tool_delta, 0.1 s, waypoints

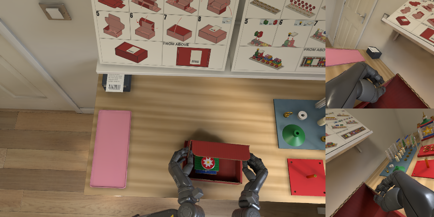R 303 995 162, -30 37 88, 95 -1 32, 0, tips 17 40 123, 22 56 127, 4 54 125, -13 49 121, -27 55 109. L 89 995 179, 46 37 81, 87 0 -49, 0, tips 17 -41 124, 22 -55 126, 5 -54 126, -12 -53 120, -27 -50 109. Base. Camera 1163, -1 94 33, 100 1 0

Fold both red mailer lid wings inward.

R461481491504499499500t496508497i498488495m500496499r501499499l500500499 L459520488497499501501t497490496i498507497m500509496r500500500l500499500 B500500500
